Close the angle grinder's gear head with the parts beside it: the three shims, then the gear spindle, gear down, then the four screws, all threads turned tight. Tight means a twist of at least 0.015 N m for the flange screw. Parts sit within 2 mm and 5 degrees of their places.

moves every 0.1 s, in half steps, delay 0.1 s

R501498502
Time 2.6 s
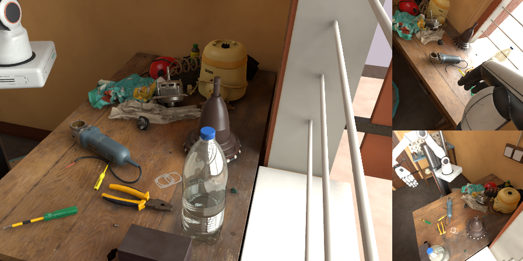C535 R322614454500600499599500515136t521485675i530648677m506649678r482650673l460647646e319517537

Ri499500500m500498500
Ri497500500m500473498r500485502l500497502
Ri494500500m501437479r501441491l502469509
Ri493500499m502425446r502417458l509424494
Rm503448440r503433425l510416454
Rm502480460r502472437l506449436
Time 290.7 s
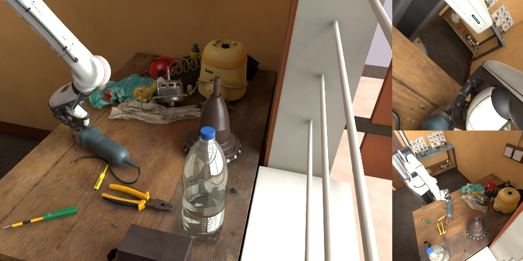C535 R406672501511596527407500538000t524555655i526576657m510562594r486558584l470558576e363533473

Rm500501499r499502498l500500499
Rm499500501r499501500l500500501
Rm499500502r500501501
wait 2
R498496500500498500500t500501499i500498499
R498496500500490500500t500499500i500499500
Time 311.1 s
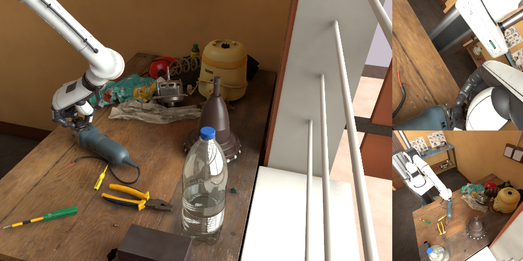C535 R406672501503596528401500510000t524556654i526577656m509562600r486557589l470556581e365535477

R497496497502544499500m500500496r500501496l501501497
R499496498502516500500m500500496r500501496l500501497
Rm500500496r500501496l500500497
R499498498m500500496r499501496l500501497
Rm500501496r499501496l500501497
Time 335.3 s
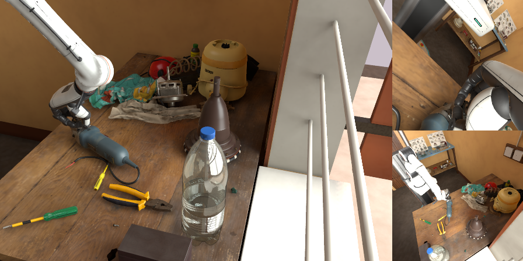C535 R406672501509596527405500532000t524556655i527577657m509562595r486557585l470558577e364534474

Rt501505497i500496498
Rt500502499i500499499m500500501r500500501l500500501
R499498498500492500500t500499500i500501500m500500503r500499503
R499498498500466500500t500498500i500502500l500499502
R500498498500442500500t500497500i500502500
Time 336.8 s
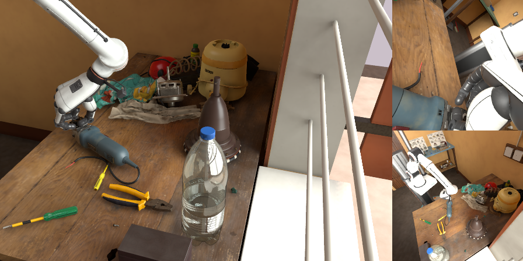C535 R406672501486596525413500450000t524554655i526580657m509561605r486557594l470555584e368540487

R497500497500510500500t500505500i500494500
R497498497500534500500t500500499i500499499
R494498499500558500500t500502498i500497497m500500499r500500499
R494498499500572500500t501504497i501496497m500500496r500501496l501501497
R497496497500574500500t501506497i501494497m500500495r500500496l501501496
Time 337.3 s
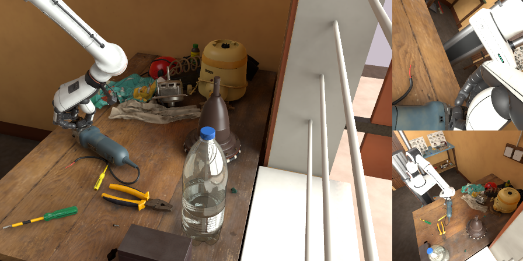C535 R406672502496596528401500486000t524555655i526577657m509562604r486557592l470556583e367538481

R496496499502574499500m500500495r500500496
R496496499502570499500m500500496r500500496l501501497
R497496497502544500500m500500496r500500496l501501497
Rm500500496r500501496l500501497
Rm500500496r500501496l500500497
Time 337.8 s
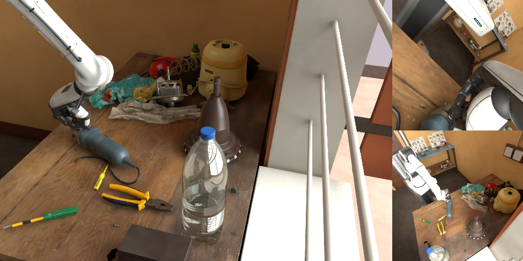C535 R406672501509596527406499534000t524555655i526577657m509562596r486557586l470557577e364534474

Rm500500496r500501496l500501497
Rt501505497i501496498
R499498498500498498500t500502499i500499499m500500501r500500501l500500501
R499498498500492498500t500499500i500501500m500500503r500499503
R500498498500468500500t500498500i500501500
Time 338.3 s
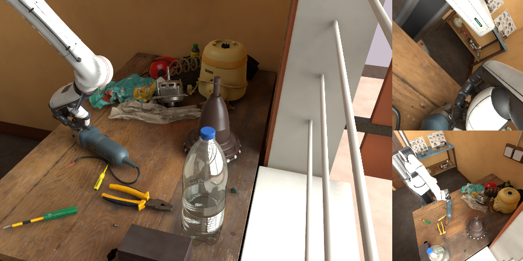C535 R406672501509596528405500531000t524555655i526578657m509562594r486558584l469558576e364534474

R502498499500442500500t500497500i500502500r500500501
R502500500500428500500t500498500m500500503r500500503l500500502
R500500500498424501500r499501505l501498505
R502500500498426501500m500500503r499500506l501498505
R501500502498432500500m499500503r500500503l501498504
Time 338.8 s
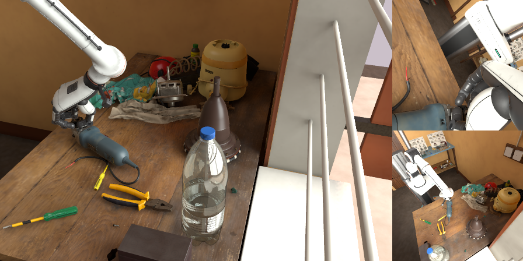C535 R406672501491595528405500468000t524553655i526580657m509562598r486558590l470556581e368539484

R500500502498458500500m499500503r500500503l500500503
Rm500500503r500500503
Rt500501500m500500503l500500502
R498498500500500500500m500500503
Rm500500503
Rt500503500i500497500m500500503
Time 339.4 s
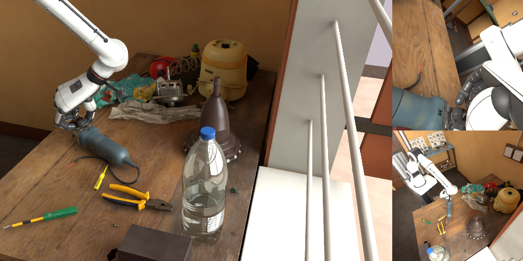C535 R406672501486596525413500451000t524554655i526580657m509562604r486557594l470555585e368540487

R499498498500502500500t500505500i500495500
R499500498500508500500i500495500
R497500497500532500500t500500499i500499499
R496500499500558500500t501502498i501496497m500500498r500500498l500500498
R497498497500572500500t501504497i501495496m500500495r500500496l501500496
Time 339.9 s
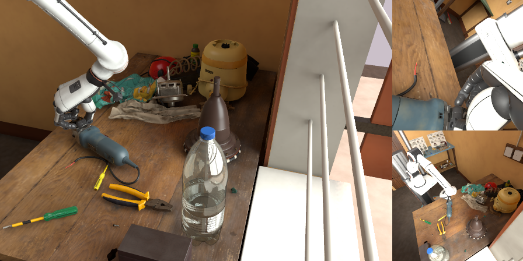C535 R406672501492596528404500472000t524556655i526578657m509561605r486557593l470555584e368539483

R497496497500576498500t501506497i501494497r500500496l501501496
R494498499500576498500m500500495r500500496l501501496
R494498499502570500500m500500495r500500496l501501496
R496496499502544500500r500501496
Rm500500496r500501496l500501497
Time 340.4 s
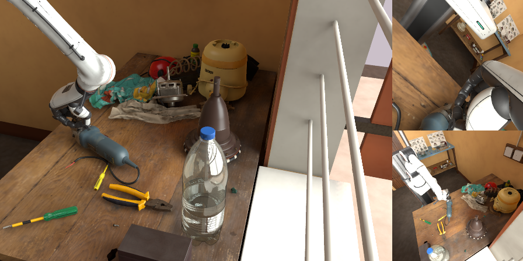C535 R406672501509596526406500533000t524555655i526577657m509562597r486557586l470557578e364534474

R499498498502502499500m500500496r500501496l500501497
R499498498
Rm500501496r499501496l500501497
hold
hold
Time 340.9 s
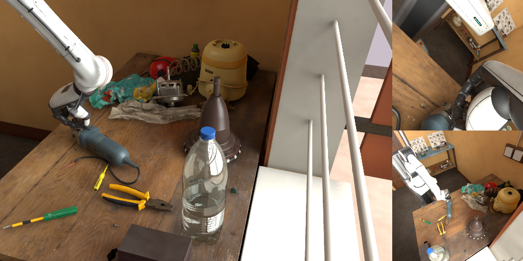C535 R406672501510596527406500534000t524555655i526577657m509563590r486559581l469559573e363534474

Rm500501498r500502499l500501499
hold
R498498500500498500500t501503499i501497499m500501500r500501500
Rt500501500i500499500m500499501r500499500l500499501
R499498498500480500500t500499500i500501500
R500498498500452500500t500498500i500502500
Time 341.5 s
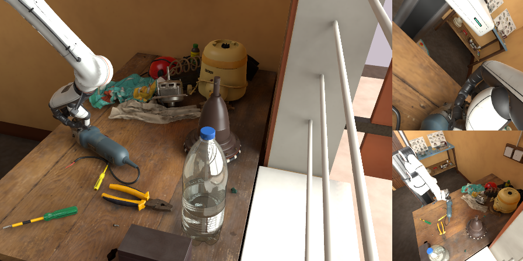C535 R406672501508596528404500528000t524555655i526577657m510563590r486559580l468559573e364534475

R502500500500434500500i500503500l501500500
R502500500500426500500m500499507r500497504l501500502
R502500499500424500500m500498510r500498509l501498508
R504500499498426500500m499499510l500499506
R502500500498442500500m499501507r500499505l500499502
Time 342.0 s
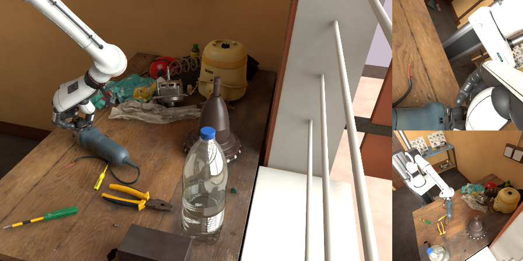C535 R406672501489595528408501462000t524553655i526580657m509561599r486557588l469557579e368539485

R500498502498472500500m500502505r500500503l500500502
Rm500500503r500500503
Rm500500502
Rr500500502l501500502
Rt500505500i500494500r500501502l501499504
R499500498500502500500m500500501
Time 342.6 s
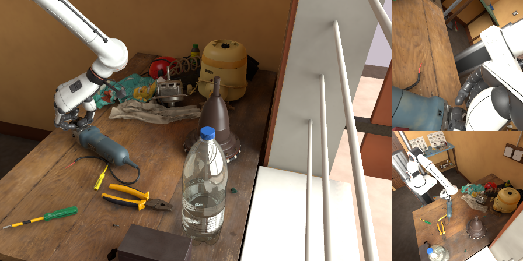C535 R406672501486596526413500451000t524553655i526580657m509562605r486556593l469557582e368540487

R499500498500518500500t500505499
R496500499500544500500t500501498i500498498
R494500499500564500500t501503497i501496496m500501497r500500497l501500497
R496500499500570500500t501506497i501494496m500499495r500500496
R496498499500570500500t501506497m500500495r500500496l501501496
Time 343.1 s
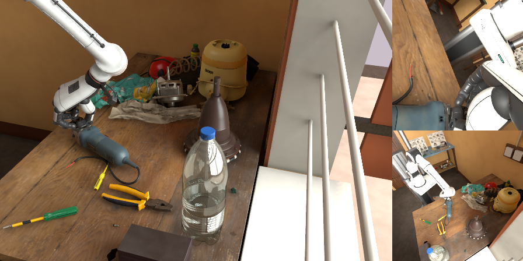C535 R406672501496596528401500485000t524555655i526577657m509562603r486557592l470556583e367538480

R496498499502570499500m500500495r500500496l501501496
R496498499502554499500m500500495r500500496
R497498497502526499500m500500496r500500496l500501497
Rm500500496r499501496l500500497
Rm500500496r499501496l500501497
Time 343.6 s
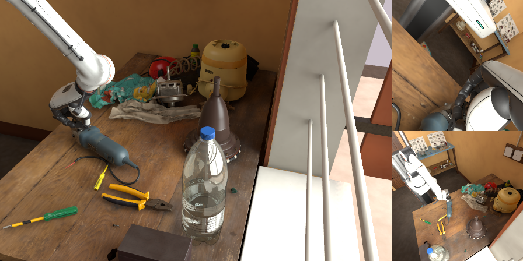C535 R406672501509596527405500530000t524555655i526577657m509562596r486557586l470558578e364534474

R500498500500500500500m500500496r500501496l500501497
Rm500501497r500501497l500501497
hold
Rm500502498r499502498l500501498
hold
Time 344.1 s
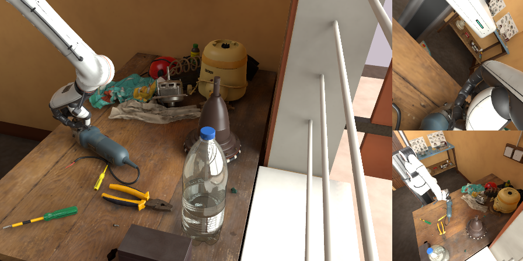C535 R406672501509596527405500530000t524555655i526577657m509564590r486559580l469559573e364534474

hold
R499498498500498500500i501495498r500501499
R499498498500492500500t500502499i500498499
R499498498502468500500t500499500i500501500r500499500
R500498498502444500500
R502498500500432500500t500498500i500502500
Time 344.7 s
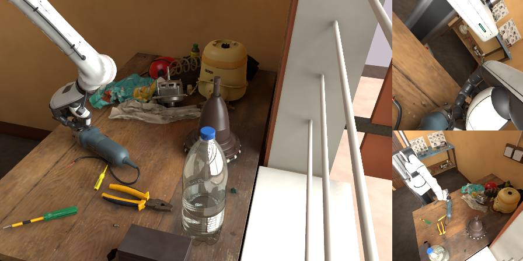C535 R406672501504596529401500513000t524555655i526577657m509564589r486559579l469560572e366536477

R502500500498428500500i500503500m500500503r500499503l501498503
R502500500498430500500m500499508r500498505l501497504
R500500500498434501500m499499508r500499510l501497508
R500500500498458501500m499500509r500499508l500499505
Rm500502505r500499505l500499503
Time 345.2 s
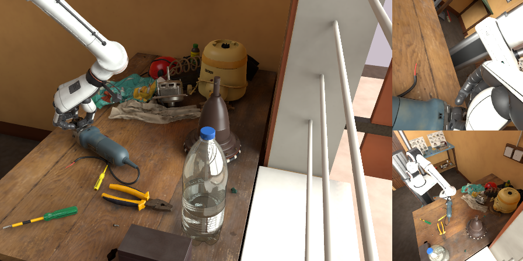C535 R406672501486595526412500452000t524553655i526581657m509563597r486557588l469556579e368540487

Rm500500503r500500503l501500502
Rm500500503r500500503l501500502
R498498500t500503500i500497500m500498504r500501503l501500504
Rt500505500i500495500
R496498499500506498500t500505500i500495500
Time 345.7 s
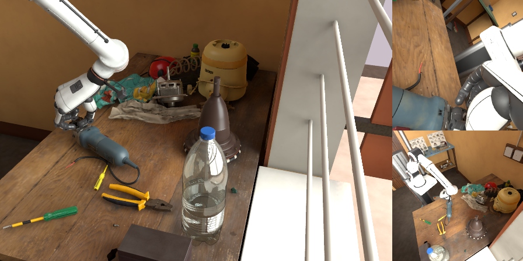C535 R406672501485596525413500451000t524555655i526579657m509562604r486557593l470556584e368540487

R496498499500530498500t500500499i500499499
R494498499500554500500t500502498i500497498m500500499r500500499l500500499
R497500497500564500500t501504497i501496497m500500496r500500496l500500496
R497498497502566500500t501506497i501495497m500500495l501501496
R496498499502568500500m500500495r500500496l501501496
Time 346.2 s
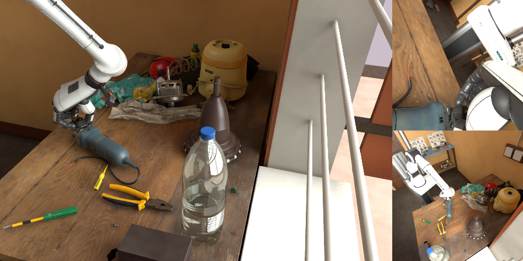C535 R406672501497596528401500489000t524556655i526577656m509562602r486557591l470556582e367538480

R496498499502564500500m500500495r500500496l501501496
R496496499502540499500m500500496r500500496
R497498497502514499500m500500496r500501496l500501497
Rm500500496r500501496l500501497
R498498500500500500500t501504498i501497499m500500496r499501496l500501497
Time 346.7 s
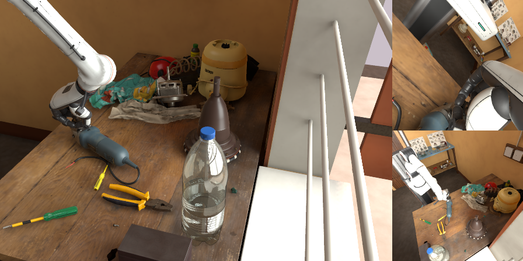C535 R406672501507596528403500526000t524556655i526577656m509562595r486558585l470558576e365535475

R498498500t500503498i500498499m500501497r499501497l500501498
Rm500501500r499502499l500501500
Rt500502499r500501500l500500501
R499498498500498500500t500501500i500499500m500500501r500500501
R499498498500492500500t500499500i500501500m500499500r500499500l500499500
R499498498500470500500t500498500
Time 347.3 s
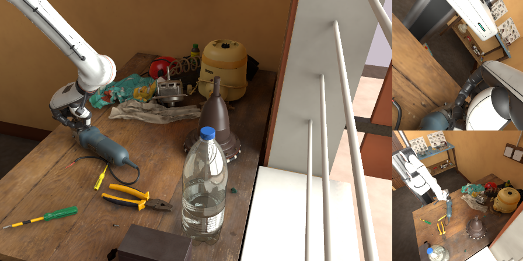C535 R406672501507596528403500524000t524556655i526578657m510563592r486559583l469558575e365535475

R500498498500446500500i500502500
R502500500500436500500m500500503r500499503l501500502
R502500500500434500500r500497504l501498506
R502500500500434500500m499500509r500499508l501499505
R502500500498438500500l500500504
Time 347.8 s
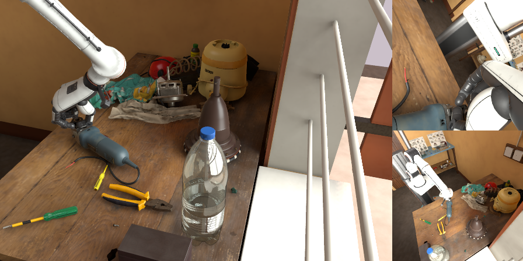C535 R406672501492595529404500472000t524554655i526580657m510562595r486556586l469556579e368539484

R500500502498460500500m499500507r500501505l500500502
Rm500500503r500500503l500500502
Rm500500503l501500502
Rr500500501l501500502
Rt500503500i500497500r500501501l501499502
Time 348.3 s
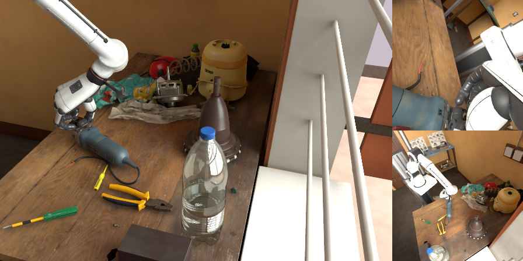C535 R406672501486596525413500450000t524554655i526580657m509561604r486557593l470557583e368540487

R499498498500502500500t500505500i500495500
R499498498500508500500i500495500
R496498499500530500500t500500499i500499499
R494500499500554500500t501502498i501497497m500501499r500500498l500500499
R495500497500564500500t501505497i501495497m500500495r500500496l501500496
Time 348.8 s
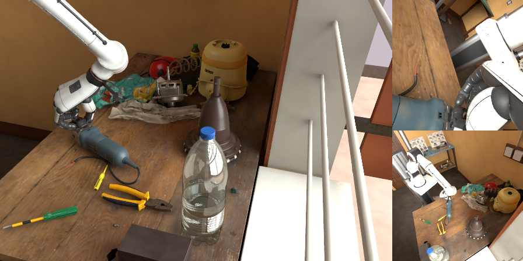C535 R406672501491596527404500471000t524556655i526577656m509561604r486557593l470556584e368539484

R497498497500568500500t501506497r500500496
R496498499500568498500m500500495r500500496l501501496
R496498499502562499500m500500496r500500496l501501496
R496498499502540500500m500500496r500500496
Rm500500496r500501496l500501497
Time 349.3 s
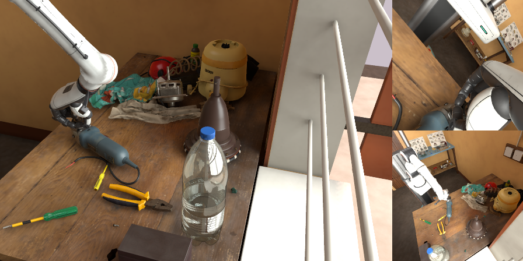C535 R406672501507596527403500526000t524555655i526577657m509562597r486557586l470557577e365535475

Rm500500496r500501496l500501497
Rm500500496r499501496l500501497
Rt501505497i501497498
R498498500500498498500t500502499i500499499m500500501r500500501l500500501
R499498498500492498500t500499500i500501500m500500503r501500503
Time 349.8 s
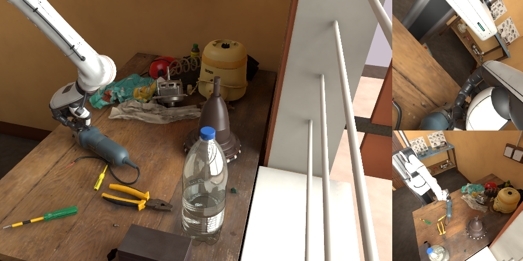C535 R406672501507596528403500526000t524556655i526577656m509562592r486558582l470558574e365535475

R500498498500470500500t500498500i500501500
R500498498500446500500t500498500i500502500r500500501
R502500500500434500500m500500503r499499502l500499502
R502500500500432500500i499502500m500501505r500498504l501498505
R502500500498432500500m500501506r500498504l500498506
